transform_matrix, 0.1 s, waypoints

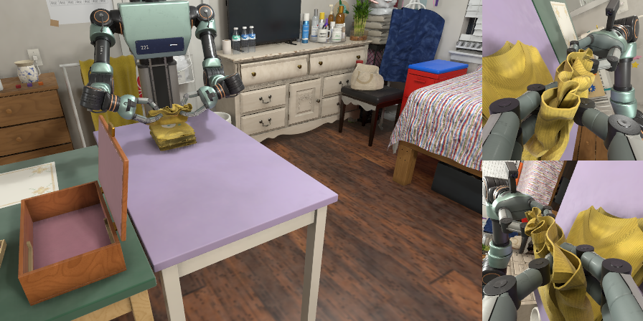R 596 -110 130, -7 91 -41, 48 -33 -81, 0, tips 0 -10 146, 12 4 147, -12 5 146. L 584 -13 129, 4 -95 -31, -39 -31 87, 0, tips 0 9 145, 12 -8 148, -12 -8 148. Base. Camera 1868 -244 563, -83 30 -46, 36 93 -3
right matrix: 0.875 0.479 -0.069 0.596 0.254 -0.334 0.907 -0.110 0.411 -0.812 -0.414 0.130; gripper: 0.000; thumb: 0.000 -0.010 0.146; index: 0.012 0.004 0.147; middle: -0.012 0.005 0.146
left matrix: 0.920 -0.388 0.045 0.584 -0.083 -0.306 -0.948 -0.013 0.382 0.869 -0.314 0.129; gripper: 0.000; thumb: 0.000 0.009 0.145; index: 0.012 -0.008 0.148; middle: -0.012 -0.008 0.148
base: 0.000 0.000 0.000

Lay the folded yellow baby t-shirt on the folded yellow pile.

right matrix: 0.922 0.380 -0.071 0.605 0.223 -0.372 0.901 -0.110 0.316 -0.847 -0.427 0.120; thumb: 0.000 0.019 0.129; index: 0.012 -0.019 0.134; middle: -0.012 -0.017 0.134
left matrix: 0.958 -0.282 0.051 0.592 -0.049 -0.335 -0.941 -0.010 0.283 0.899 -0.335 0.119; thumb: 0.000 -0.019 0.129; index: 0.012 0.016 0.135; middle: -0.012 0.016 0.135
base: 0.000 0.001 0.000
